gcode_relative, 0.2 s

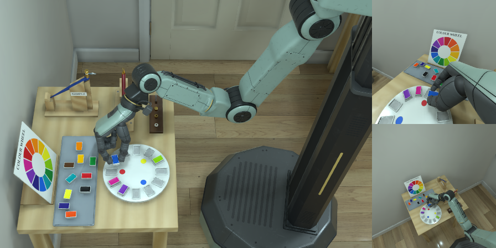R 566 314 60, -22 45 -87, 94 35 -6, 5, tips 19 39 149, 21 73 151, 8 53 83, -13 49 73. Camera 279 1141 1460, 6 -58 -81, -98 -18 6

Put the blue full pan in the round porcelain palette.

G91 G1 X-40.9 Y21.8 Z0.0 A-1.8 B0.9 C6.1 S0.0
M100 (thumb) 1.6 0.1 0.2
